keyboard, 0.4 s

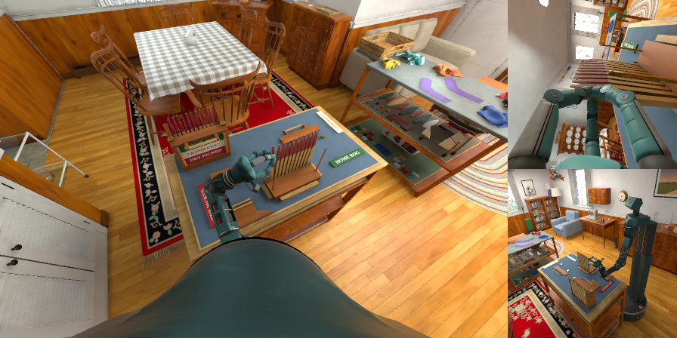R 66 510 426, 86 -2 51, -18 93 34, 7, tips 0 -9 150, 6 4 151, -16 9 152. Base. Camera 1583, 0 81 59, 100 0 0

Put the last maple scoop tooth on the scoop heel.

> d1 f3 x7 thumb 0 -4 2 index 6 3 2 middle -5 2 2
